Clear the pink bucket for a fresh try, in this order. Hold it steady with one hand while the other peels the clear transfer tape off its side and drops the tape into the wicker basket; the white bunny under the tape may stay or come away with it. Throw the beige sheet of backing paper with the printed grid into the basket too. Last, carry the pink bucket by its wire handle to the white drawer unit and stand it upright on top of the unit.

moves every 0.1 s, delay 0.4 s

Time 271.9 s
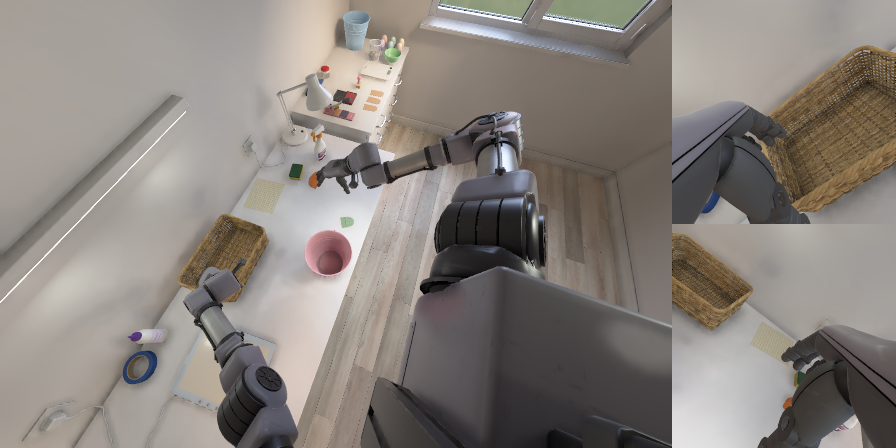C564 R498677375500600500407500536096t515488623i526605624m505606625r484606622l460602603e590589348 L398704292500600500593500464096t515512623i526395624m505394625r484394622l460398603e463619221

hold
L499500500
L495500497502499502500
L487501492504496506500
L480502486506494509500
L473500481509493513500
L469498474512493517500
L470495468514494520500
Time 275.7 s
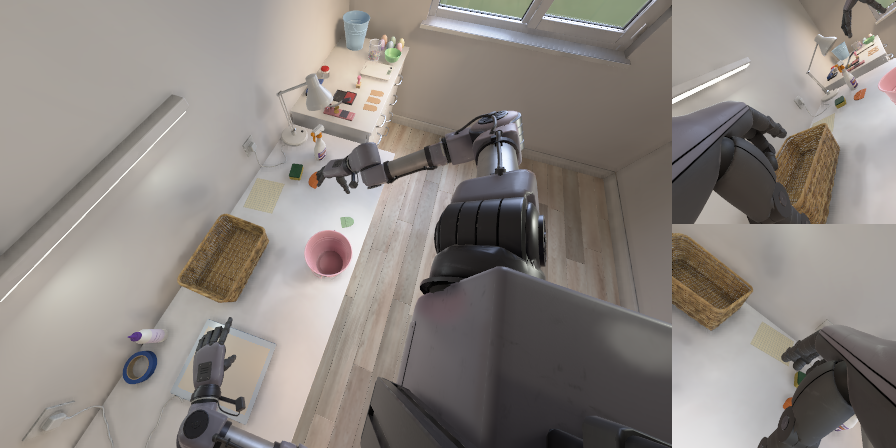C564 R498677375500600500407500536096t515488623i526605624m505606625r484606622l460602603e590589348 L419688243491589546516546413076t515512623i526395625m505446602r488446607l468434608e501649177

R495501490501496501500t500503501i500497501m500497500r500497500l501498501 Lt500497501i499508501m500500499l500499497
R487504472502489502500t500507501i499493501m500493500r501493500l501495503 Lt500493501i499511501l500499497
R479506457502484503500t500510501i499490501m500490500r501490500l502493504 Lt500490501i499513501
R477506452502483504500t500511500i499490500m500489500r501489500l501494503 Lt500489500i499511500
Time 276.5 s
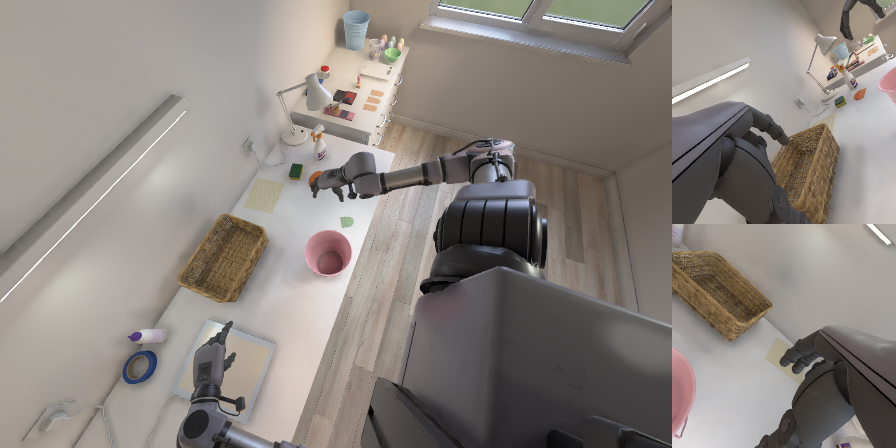C564 R490679360496600502402495517082t515498624i525595626m505596625r485596622l462595607e592607337 L419688243491589545516546413054t515502624i524410626m505456574r489460566l473462559e501649177

R479506455503483504500t500511500i499490500m500489500r501489500l502490500 Lt500488500i499511500
R478506455502483503500t500510500i499489500m500488500r501489500l502490500 Lt500490500i499510500
R477506455502482503500t500509500i500495500m500495500r500495500l502490500 Lt500492500i500505500
R478505455502482504500t500502500i499495500m500495500r500495500l501496500 Lt500492500i500503500
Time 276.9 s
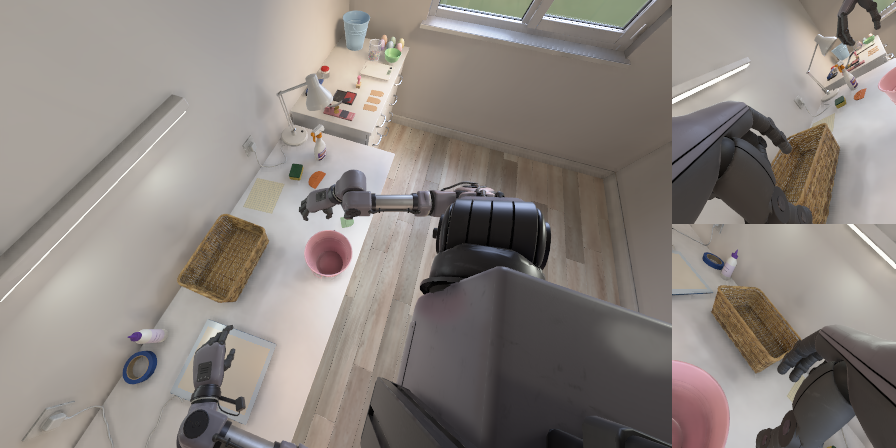C564 R480681340489599504401489491056t515511624i524582626m505583625r486582622l464584610e587627319 L419688243491589545516546413035t515489624i523423626m505456574r489460566l473462559e501649177

R479505455502483504500t500502500i500497500m500497500l501496500 Lt500499500i500505499
R479506456502483503500t500501500i500496500m500498500 Lt501489498i499515496m500500498r500500498l500500498
R478506456502483503500t501512498i499492498m500497499 Lt500499500i500501500m500501500r500501500l500500501
R478506455502483504500t500502500i500500499m500499500 Lm500500501l500500501
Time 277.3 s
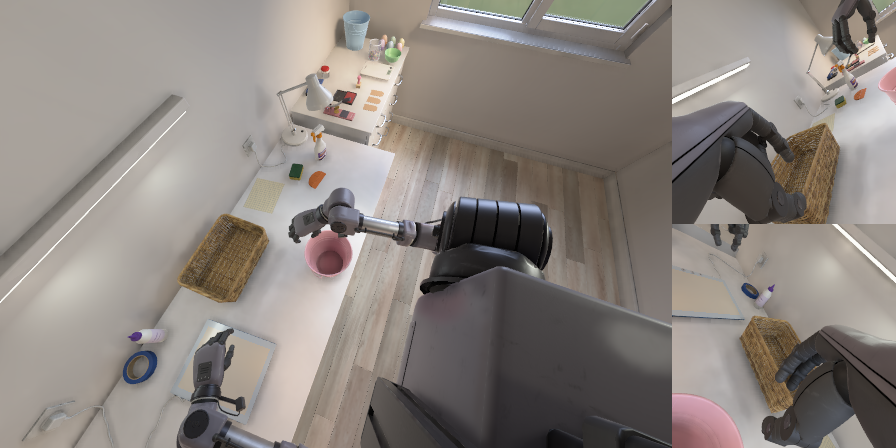C564 R472683323484599504406486468037t515521624i523573626m505573625r487573622l466573610e578639304 L419688243491589545516546413020t515480624i522432626m505456574r489460566l473462559e501649177

R478506454502483504500i500502500 Lt499501501i501492502m500500501r500500501l500500501
R478506455503483504500
R483504465502486503500m500501500
R492502483 Li500499500
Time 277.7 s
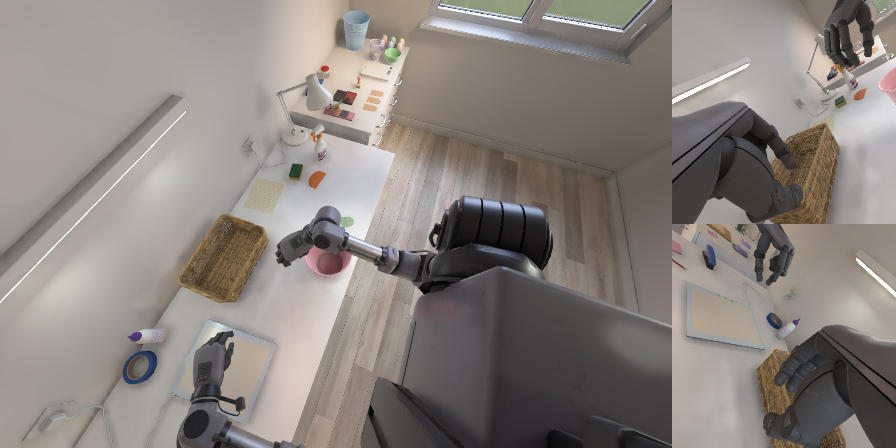C564 R462686303477597503418482445027t516526624i522567625m505570625r487571622l467571610e565647284 L419688243491589546516546413010t516473624i522440624m505457574r489460565l473462559e501649177

hold
hold
R500500500
B499499501
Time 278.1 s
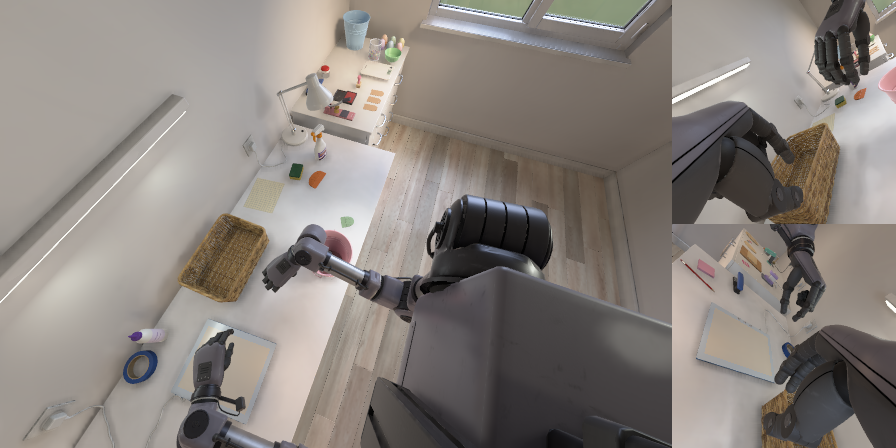C564 R454688286472596500433481428031t515524624i523571625m505570625r487571622l467571610e551648266 L419688243491589545516546413013t515474624i522434625m505456574r489460566l473462560e501649177

B498495504
L500501500 B495489509
B492483515
B489478520
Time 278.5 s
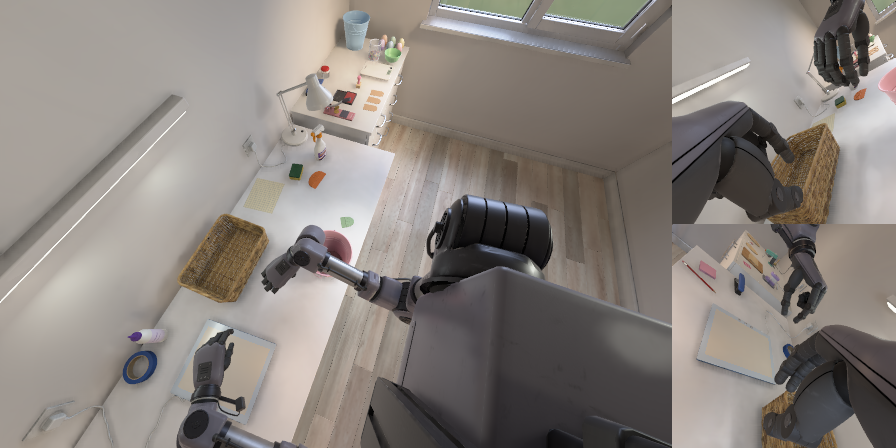C564 R454688286472596500433481428032t515524624i523571625m505571625r487571622l467571610e550648265 L419688243491589546516546413014t515474624i522433625m505456574r489460566l473462560e501649177

B487473524
B485467528
L501500501 B483461533
B480457538
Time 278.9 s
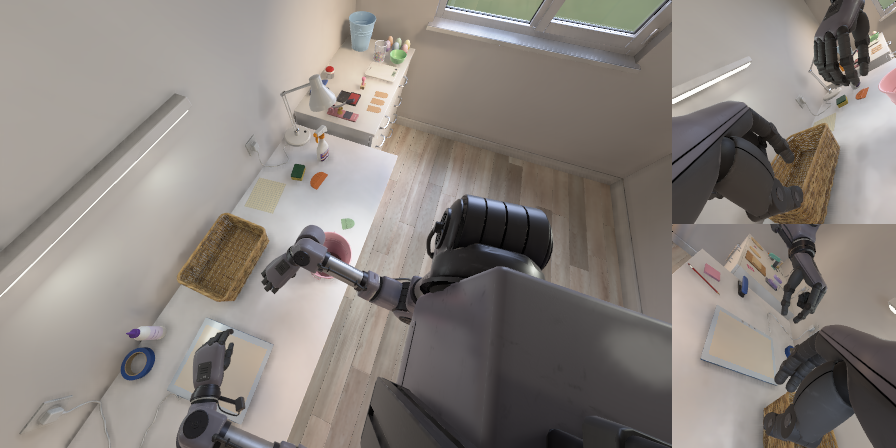C564 R454688287472596500433481429032t515524624i523571625m505571625r487571622l467571610e549648265 L418688243491589546516546413014t515474624i522433625m505456574r489460566l473462560e499649176

B479453541
B477449544
B476445548
B474441551
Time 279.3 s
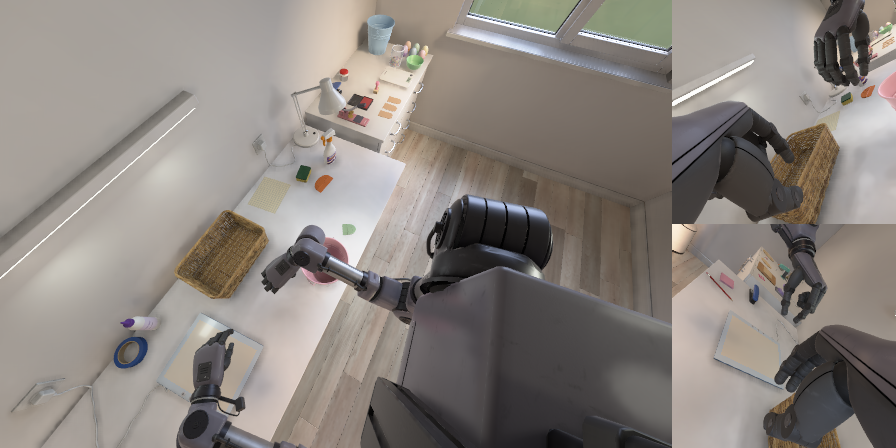C564 R454688287472596500433481429032t515524624i523571625m505571625r487571622l467571610e549648264 L419688243491589546516546413014t515474624i522433625m505456574r489460566l473462560e498649175

B474439552
B472436555
B472435557
B472434558
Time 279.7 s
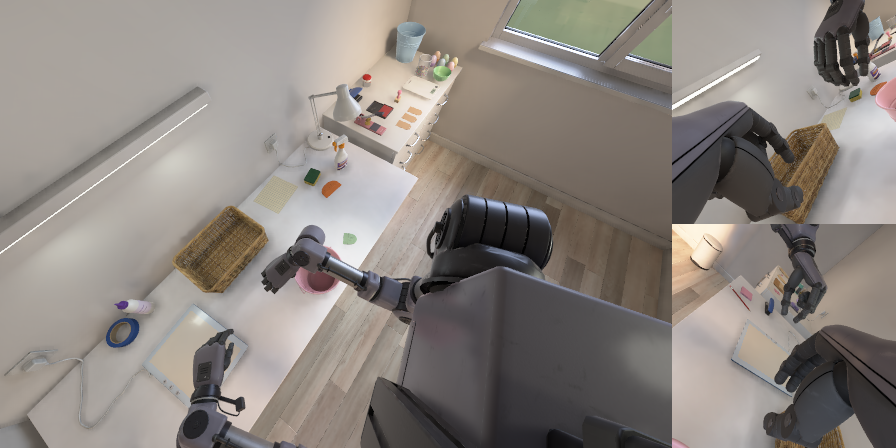C564 R454688287472596500433481429032t515524624i523571625m505571625r487571622l467571610e548648263 L419688243491589546516546413014t515474624i522433625m505456574r489460566l473462560e497649175

B471432559
B471433558
B470431559
B470431559
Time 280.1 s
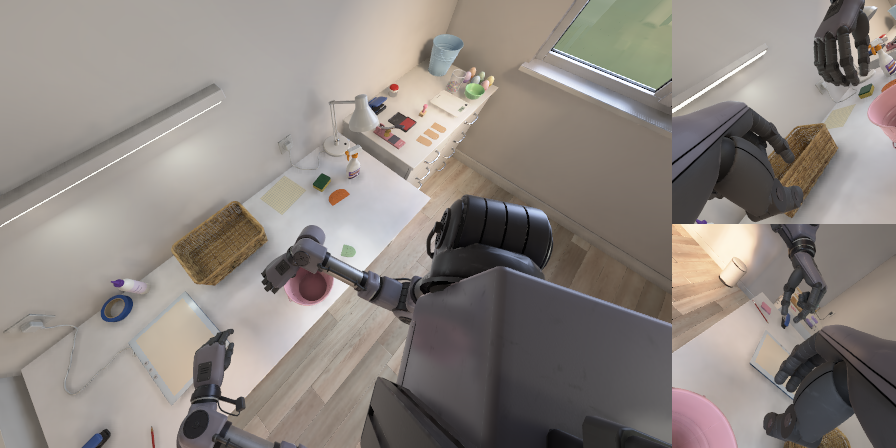C565 R454688286472596500433481429032t515524624i523571625m505571625r487571622l467571610e548648262 L419688243491589546516546413014t515474624i522433625m505456574r489460566l473462560e497649175

B471432558
B472435557
B474438554
B474440552
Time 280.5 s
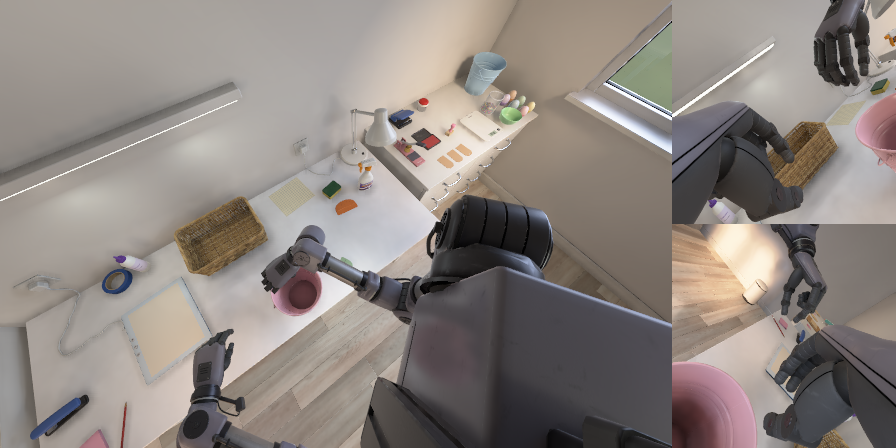C564 R454688287472596500433481429032t515524624i523571625m505571625r487571622l467571610e550648265 L419688243491589546516547413014t515474624i522433625m505456574r489460566l473462560e501649176

B475442550
B476445547
B478451543
B479455539
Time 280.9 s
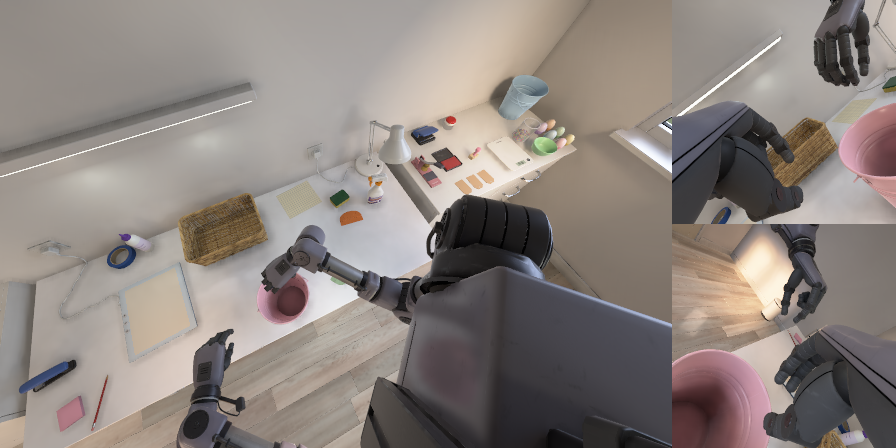C564 R454688286472596500433481429032t515524624i523571625m505571625r487571622l467571610e548648263 L419688243491589546516546413014t515474624i522433625m505456574r489460566l473462560e497649175

B481460535
B484464531
B486470527
B488475523
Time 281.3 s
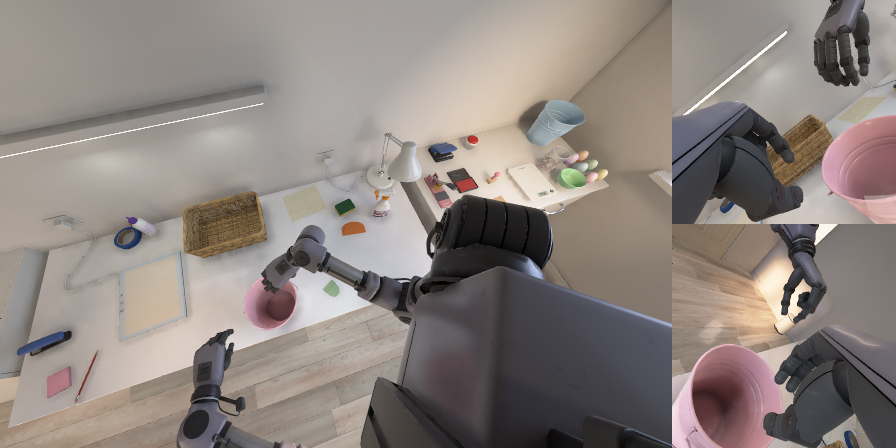C564 R454688287472596500433481429032t515524624i523571625m505571625r487571622l467571610e549648263 L419688243491589546516547413014t515474624i522433625m505456574r489460566l473462560e498649175

B491480517
B493485513
B496491508
hold
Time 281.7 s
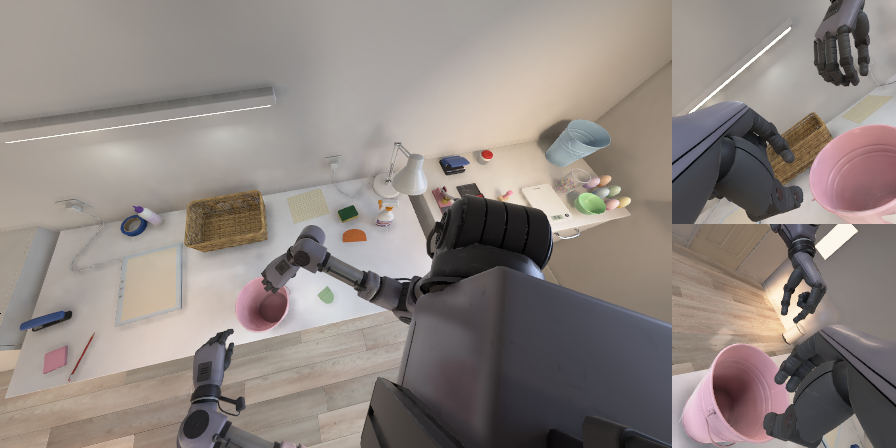C564 R454688287472596500433481429032t515524624i523571625m505571625r487571622l467571610e549648264 L419688243491589546516547413014t515474624i522433625m505456574r489460566l473462560e499649176

hold
hold
hold
hold
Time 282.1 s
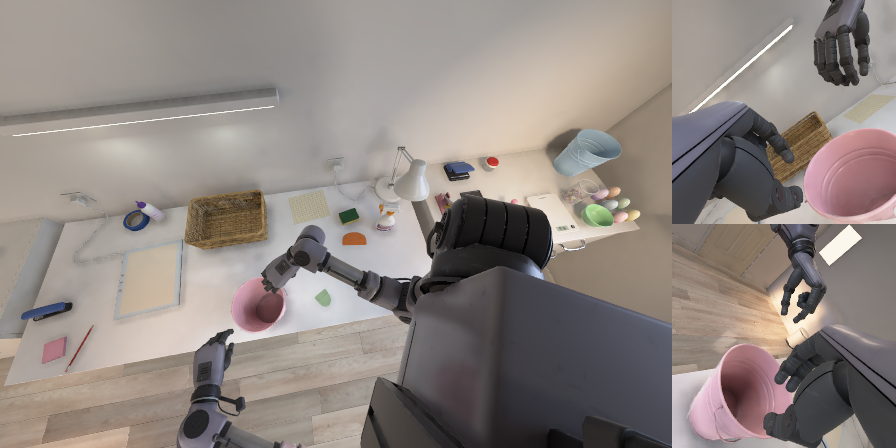C564 R454688287472596500433481429032t515524624i523571625m505571625r487571622l467571610e550648265 L419688243491589546516546413014t515474624i522433625m505456574r489460566l473462560e500649176

R499502500 L500503501
R496514501 L502518504
R493527502 L503534507
R492533502 L503538506500499500500
R491534502500499500500 L502535504
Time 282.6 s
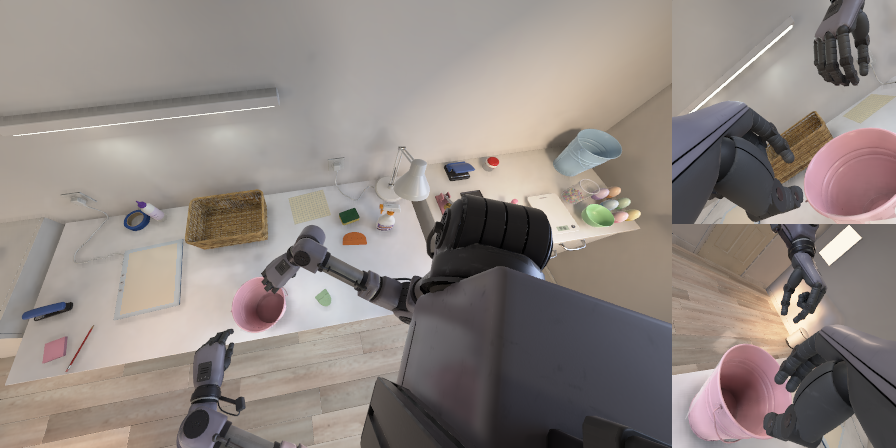C564 R454688287472596500433481429032t515524624i523571625m505571625r487571622l467571610e550648266 L419688243491589546516546413014t515474624i522433625m505456574r489460566l473462560e501649177

R491532501 L501530501
R492530502 L500526500
R495519501 L500516499
L500505500
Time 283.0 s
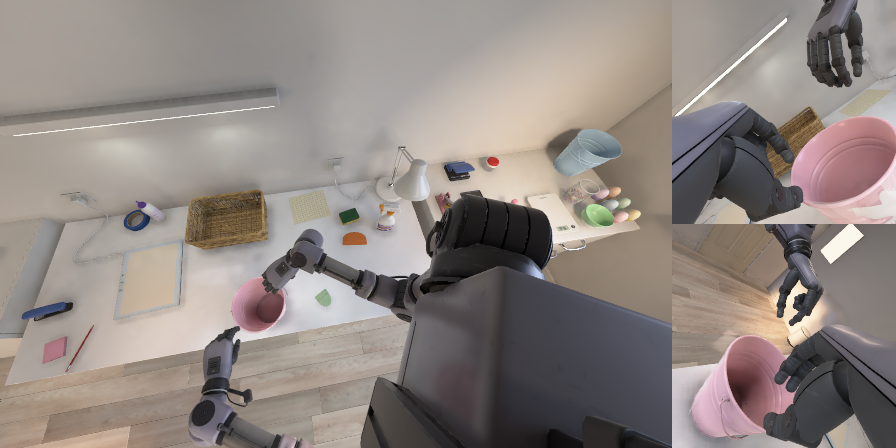C564 R451699287472596500433481428032t515524624i523571625m505571625r487571622l467571610e547649269 L420701245491589546517546413014t515474624i522433625m505456574r489460566l473462560e499648179

hold
hold
R496512500t500502500i500498500m500498500r500498500l500498500 L500501500
R493524500t500505500i500495500m500495500r500495500l501495500 L500503500
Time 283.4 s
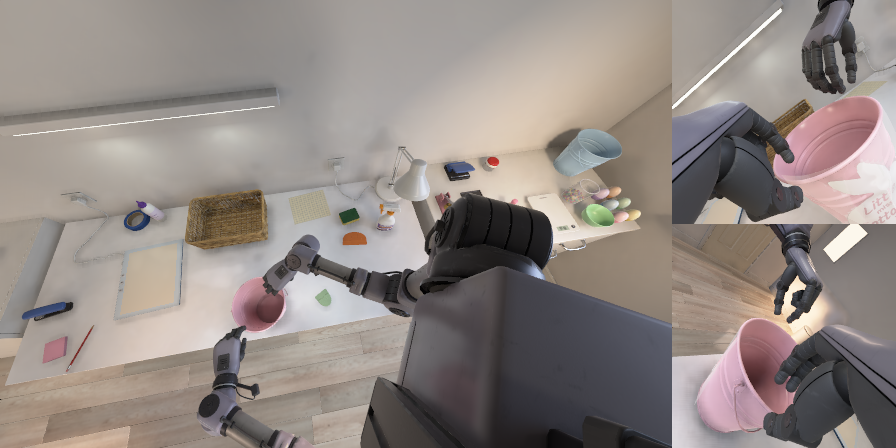C564 R448710288472596500433481428032t515524624i523571625m505571625r487571622l467571610e544649271 L420710246491589546517547413014t515474624i522433625m505456574r489460566l473462560e496648179

R491530500r500495500 L499504500
R491527500t500505500i500495500m500495500r500495500l501495500 L499504500
R495517500t500504500i500495500m500495500r500495500l501494500 L499504500
Rt500504500i500495500m500495500r500495500l501494500 L499504500
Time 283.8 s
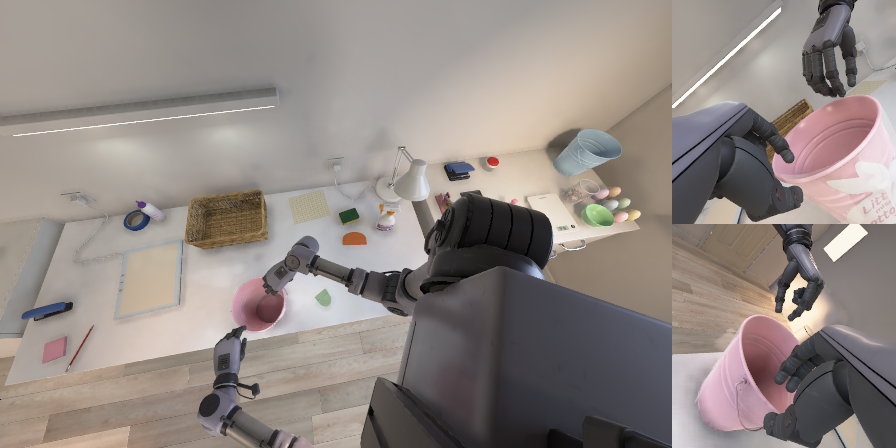C564 R447713288472596500433481428030t515524624i523570625m505570625r487570622l467570610e543649271 L420711246491589545517546413014t515474624i522433625m505456574r489460566l473462560e496648179

Rt500504500i499495500m500495500r500495500l501494500 L500505500
Rt500504500i499495500m500495500r500494500 L499504501
Rt500504500i499495500m500495500r500494500l500499499 L499504501
R500500500t500504500i499494500m500495500r501494500 L499504500
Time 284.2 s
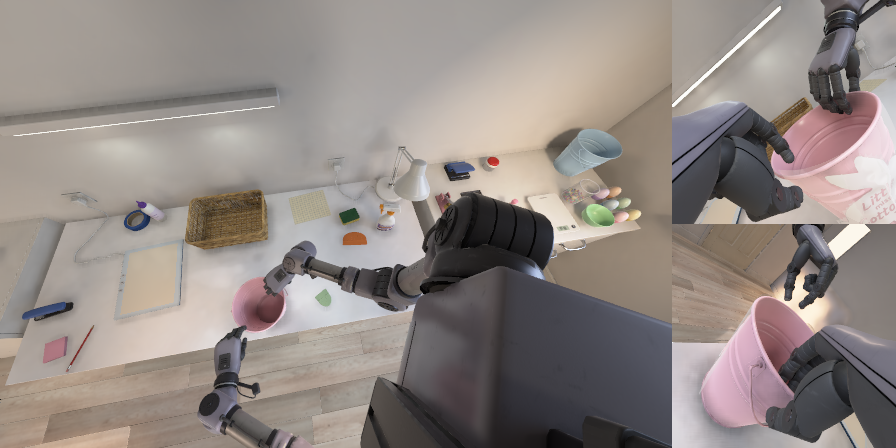C564 R444722288472596500433481428018t515530624i522563625m505563625r488563622l469563610e537648274 L419712246491589545517546413014t515474624i522433625m505456574r489460566l473462560e495648179

Rt500504500i499494500m500495500r501494500 L498503496
Rt500505500i499494500m500495500r500499499 L497501492
Rt500505500m500495500r500500499l500501500 L498501490
Rt500506498i500495498m500499499r500497499 L499501490
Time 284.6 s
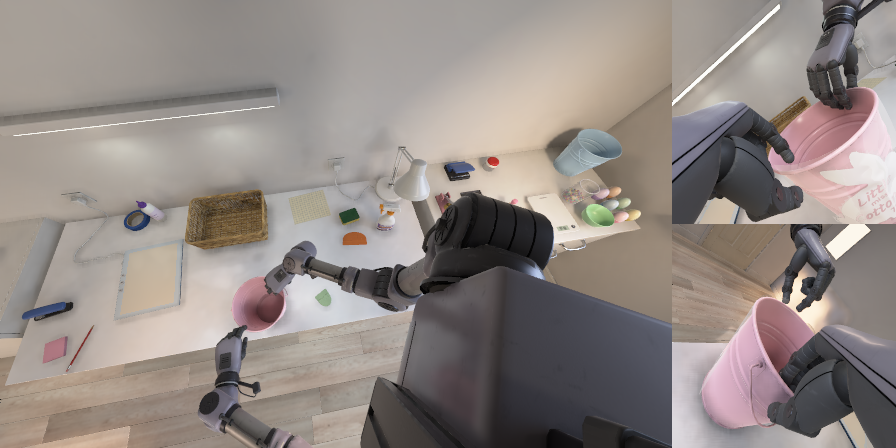C564 R444722288472596500433481428006t515535624i521556626m505557625r488556622l469560609e537648274 L419715246491589546517546413014t515474624i522433625m505456574r489460566l473462560e493648180

Rt502518492i499489494m500497497r500497499 L500502491
Rt504528485i499484491m500493495r500496498 L501504491
Rt504530485i499483492r500495498 L503506493
Ri499482492r500496498 L504507495
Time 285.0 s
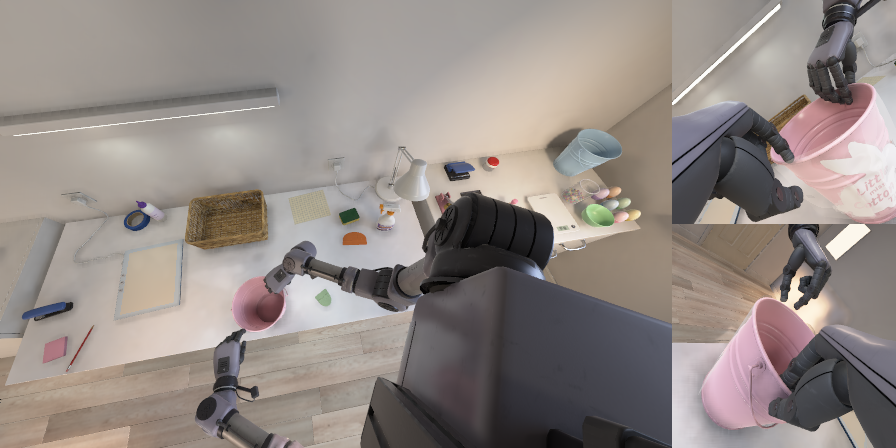C564 R444722288472596500433481428000t515538625i521553626m505553626r489555622l469561609e537648274 L418715242491589546517546413014t515474624i522433625m505456574r489460566l473462560e492648177

Rm500493496 L504506497
L503504498
Rm500493497 L502502499
hold
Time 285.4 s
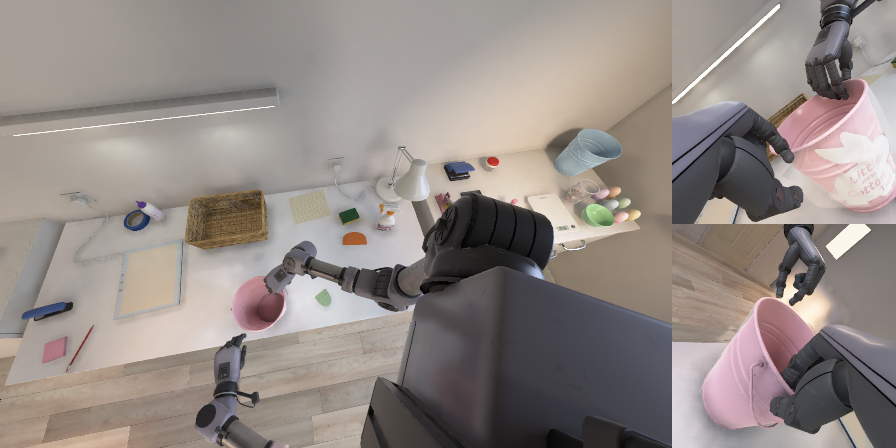C564 R444722288472596500433481428000t515540623i521553625m505552624r489554621l469561609e537648274 L419717239491589545517546413014t515474624i522433625m505456574r489460566l473462560e492648175

hold
hold
hold
hold
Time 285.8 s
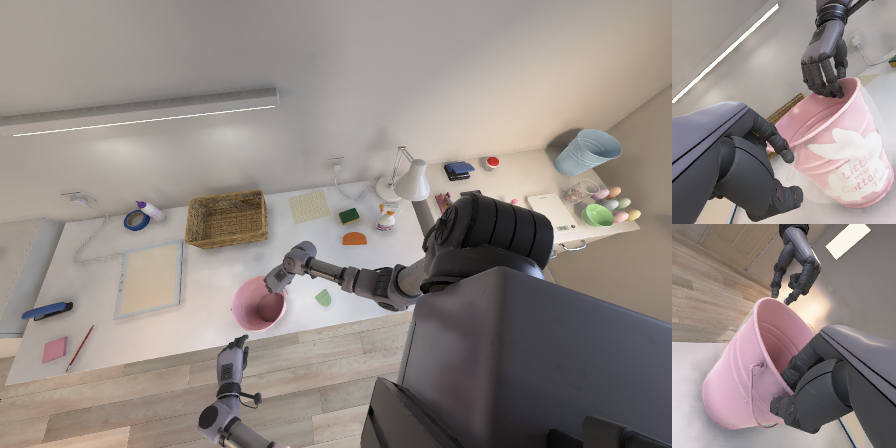C564 R444722288472596500433481428000t515540624i521552625m505552624r489554621l469561609e537648274 L420718239491589546517546413014t515474624i522433625m505456574r489460566l473462560e493648174

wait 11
Lt500499500
L500500501505496499500t500496500i500503500
L501501501510492497500t500495500i499504500
L502502500512490496500t500495500i500504500
Rr500497499 L502501501511490497500t500495500i500505500
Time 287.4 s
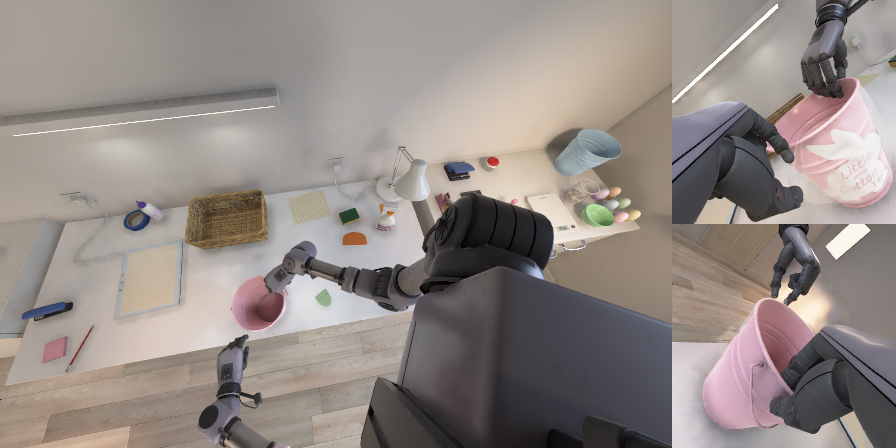C564 R444722288472596500433481428000t515540624i521552625m505552625r489554621l469561609e537648274 L420718239491589545517546413014t515474624i522433625m505456574r489460566l473462560e493648174

L501501502509492498500t500495500i500505500
L500500502507494499500t500495500i500505500
L498498501504497499500t500495500i500505500
L499498501t500495500i500505500
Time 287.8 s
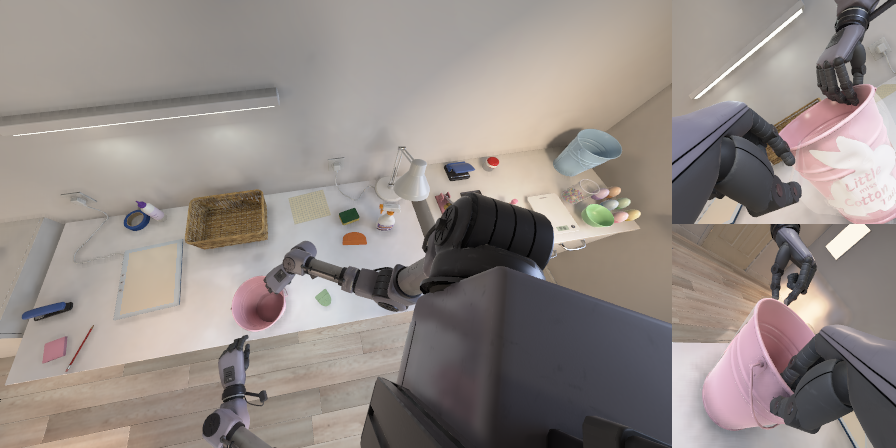C564 R444722288472596500433481428000t515540624i521552625m505552625r489554621l469561609e537648274 L420719239489582556529556423007t515469624i522437625m505456574r489460566l473462560e493648172

L499498502t500495500i500505500
L499498503t500495500i499505500
Lt500494500i499505500
Lt500494500i499506499
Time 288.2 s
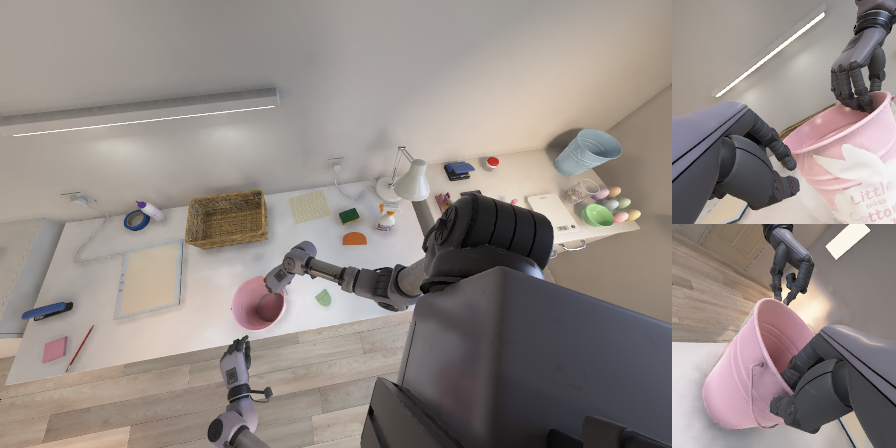C564 R444722288472596500433481428000t515540624i521552625m505552625r489554621l469561609e537648274 L420718240486578562535562430000t515462625i521444626m505456574r489460566l473462560e493648171

Lt500494499i499507498
Lt502486495i499516494m500500499r500500499l500500499
Lt504474488i498527487m500500497r500500497l500500497
Lt506464481i497535479
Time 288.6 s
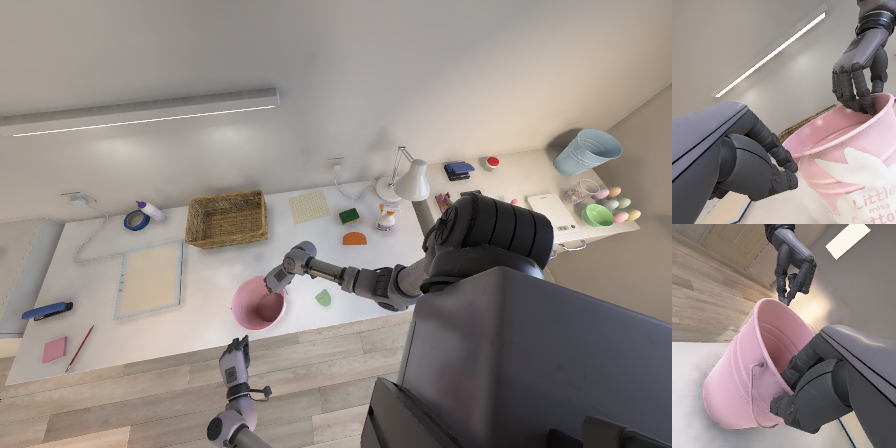C564 R444722288472596500433481428000t515540624i521552625m505552625r489554621l469561609e537648274 L420718241486578562535562430000t515459625i521447627m505456574r489460566l473462560e494648171

Lm500500497r500500497
Lt508465482m500500497r500500497l500500498
Ri498481491 Lt509475487i498519486m500500497l500500498
Lt509478489i499516488m500500497r500500497l500500498
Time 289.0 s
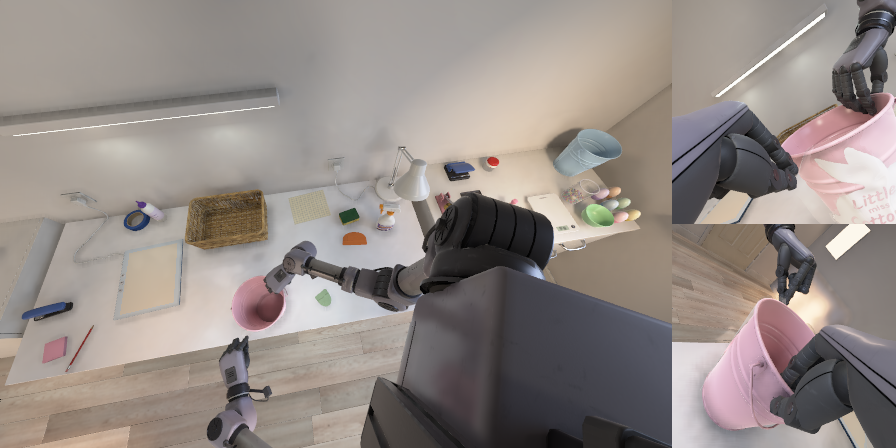C564 R444722288472596500433481428000t515540624i521552625m505552625r489554621l469561609e537648274 L420718241486578562535562430000t513458625i521450626m505456572r489460564l473462558e494648171

Lm500500497r500500497l500500498
Lm500500497l500499498
Li499516489m500500497r500499497l500499498
Lm500500497l500499498
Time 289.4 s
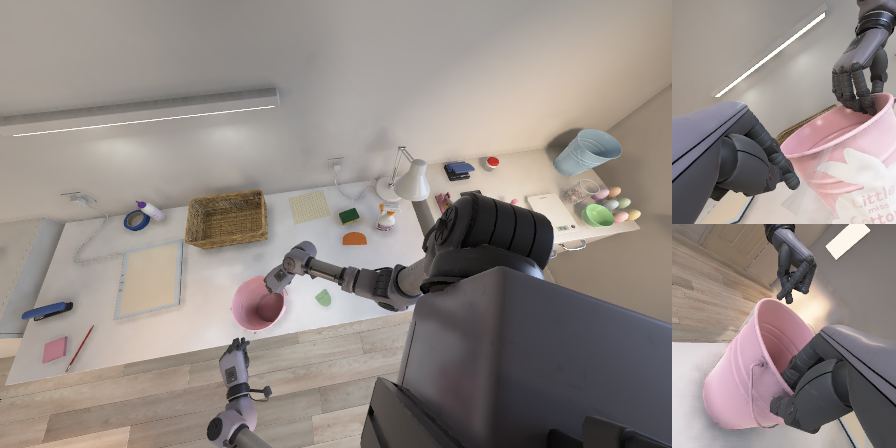C564 R444722288472596500433481428000t515540624i521552625m505552625r489554621l469561609e537648274 L420718241486578562535562430000t509446620i519465618m505454570r489460561l473462555e494648171

Lm500500497l500499498
Li499518487r500499499
Lr500498499l500499499
hold
hold
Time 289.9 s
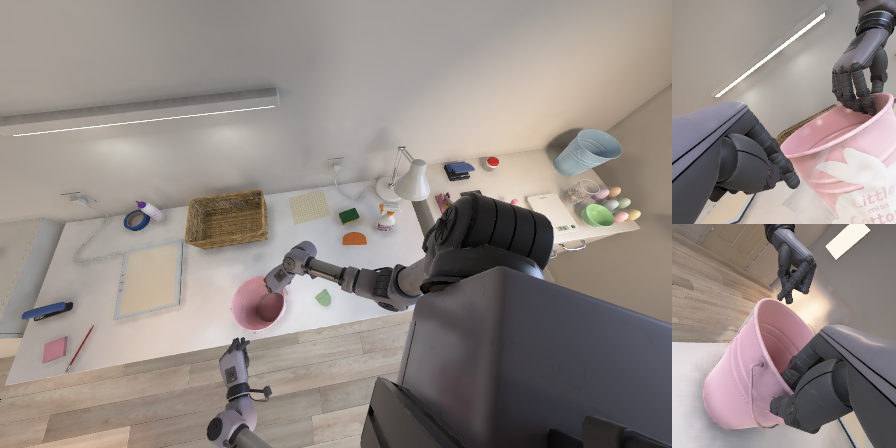C564 R444722288472596500433481428000t515540624i521552625m505552625r489554621l469561609e537648274 L420718241486578562535562430000t509445620i520464620m505452569r488459557l473461553e494648171

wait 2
L500495500495502500500t509480489i499515489m500501499
L500489501491504500500t506494497i500502498m500503501r500501503l500501502
L499486502489505500500t506517503i502480505m500502501r500503507l501502505
L500487502489505500500t501528504i502471507m500503504r500502506l501502506
Rr500498500 L499488502489505501500t504526504i503469506m500502503r500501506l500502506
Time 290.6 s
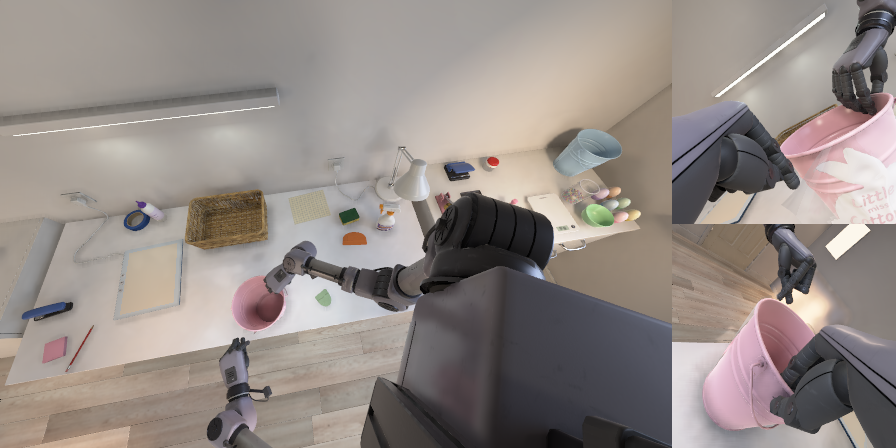C564 R444722288472596500433481428000t515540624i521552625m505552625r489554621l469561609e537648274 L420717241487579560534560428000t509445620i519465619m505451568r488457556l472460551e495648171

L499490502489506500500t503524504i502475506m500502503r500500505l500500504
L498491502489506500500t504511501i501490501m500502503
L498491503489505500500
Rr500496499 L499491503489505500500
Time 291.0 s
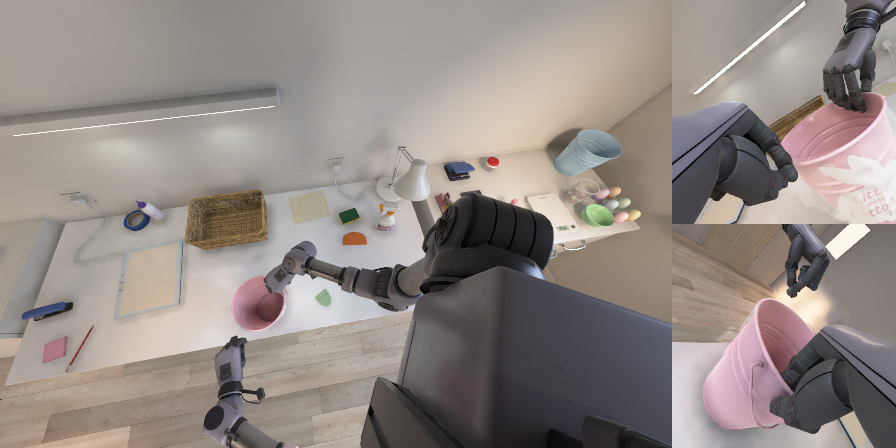C564 R444722288472596500433481428000t515540624i521552625m505552625r489554621l469561609e537648274 L420712241490587549529549418000t510458622i521449623m505454571r489459562l473462556e498649174

L499492502489505500500
L499495501493503500500
hold
hold
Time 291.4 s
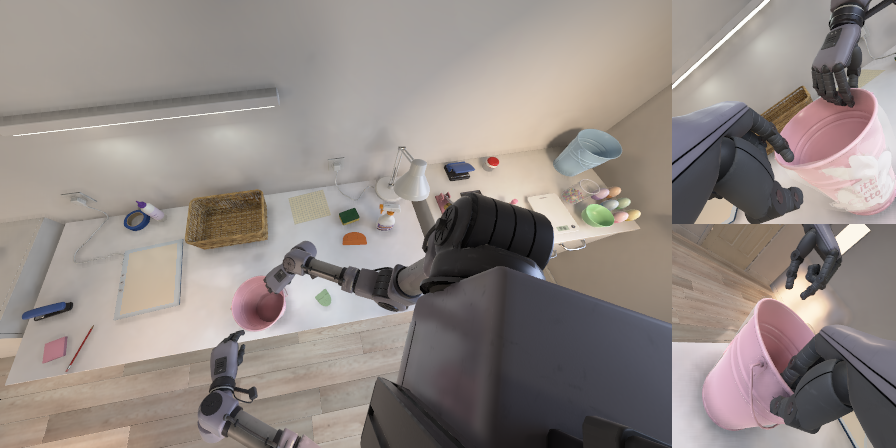C564 R444722288472596500433481428000t515540624i521552625m505552625r489554622l469561609e537648274 L420709242494594535522535409016t515475624i522432626m505456574r489459566l473462559e499648179

hold
L501506505501496500500t500499500i500502500
L502511510502493501500
L502514511t501492499i499509498m500500499r500500499l500500499
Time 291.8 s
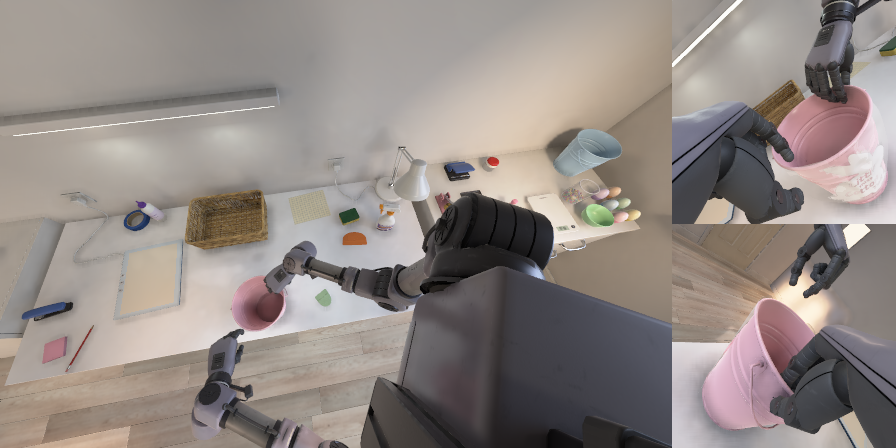C564 R444722288472596500433481428000t515540624i521552625m505552625r489553622l469561609e537648274 L420707242495596527519528406017t515476624i522431626m505456574r489459566l473462559e499648184

L500512506t500499500i500502500m500500499r500501500l500500501
L498509501500499500500i500501500m500500499
L499506498t500491498i499509497m500500499r500500499l500500499
L499503494500500500500t500501500i500499500m500500501r500499500l500501500
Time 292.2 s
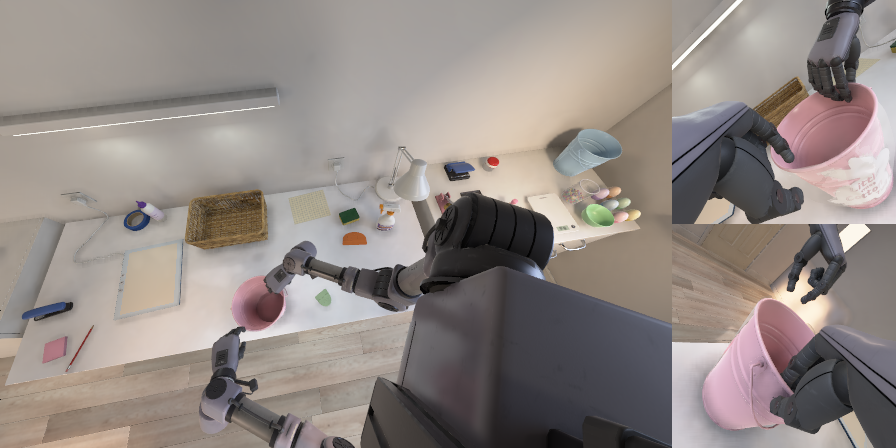C564 R444722288472596500433481428000t515540624i521552625m505552625r489553622l469561609e537648274 L420711245493596528524529408013t515474624i522434625m505456574r489459566l473462559e500648186

L498502492t500498500i500502500m500500501r500499500l500500499
L498503493t500504501i501494502r500500501l500500501
L499504495
L500506497
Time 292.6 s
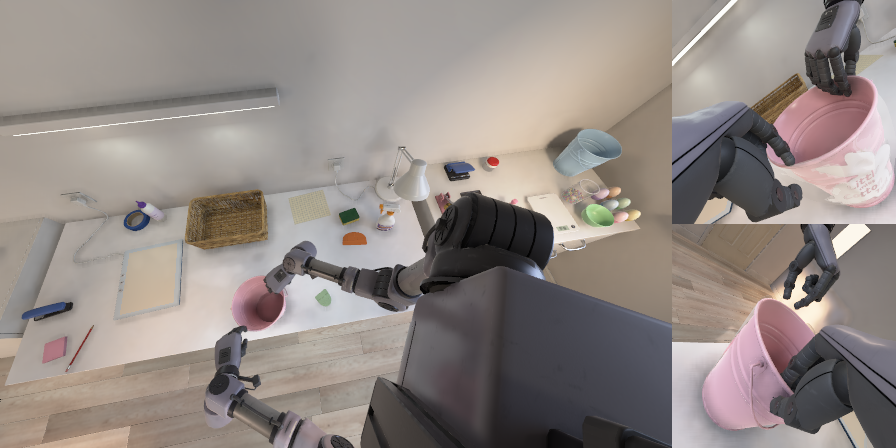C564 R444722288472596500433481428000t515540624i521552625m505552625r489553622l469561609e537648274 L420714245492596529525530408005t515469623i522441624m505456573r489460566l473462559e499648186

L501506498
L500504499
L500501499
hold
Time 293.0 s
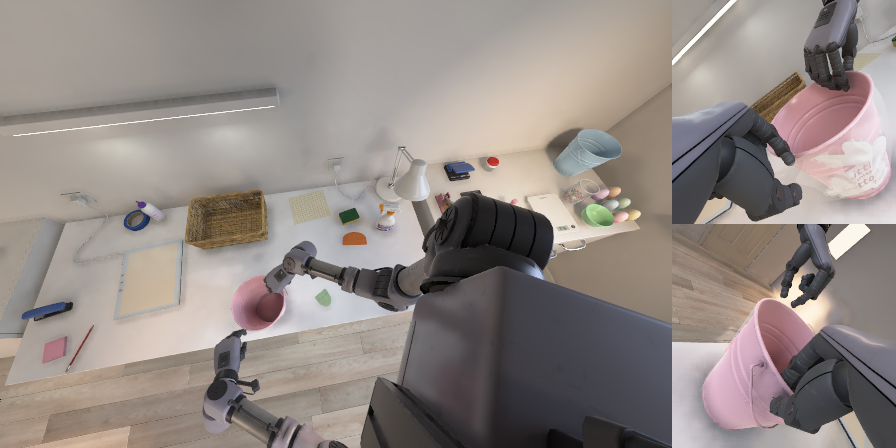C564 R444722288472596500433481428000t515540624i521552625m505552625r489553622l469561609e537648274 L419716242492596528525529408010t515471624i522436625m505456574r489460566l473462560e498648184

Ri498481490m500494497r500495498
hold
hold
hold
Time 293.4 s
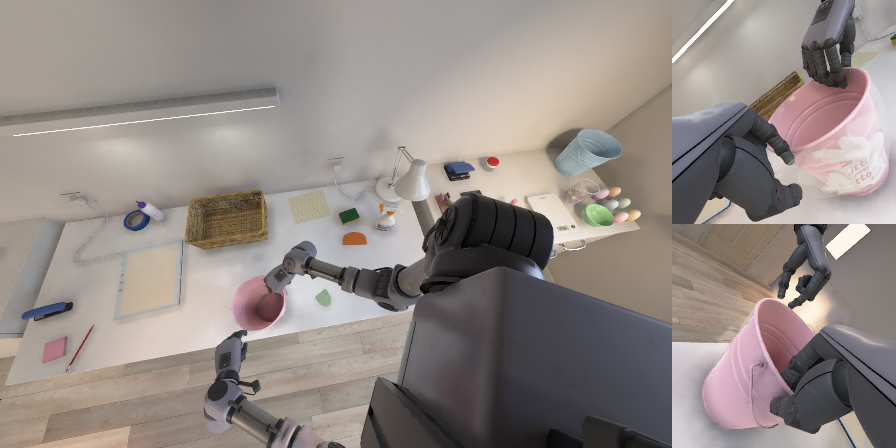C564 R444722288472596500433481428000t515540624i521552625m505552625r489553622l469561609e537648274 L419716242492596528525529408010t515471624i522436626m505456574r489460566l473462560e498648183

L499501502t500498500i500503500
L499502503t500496500i500505500
L499501504
L499501503t500496500i500505500
L499500503i500505500
L499499503t500497500i500505500
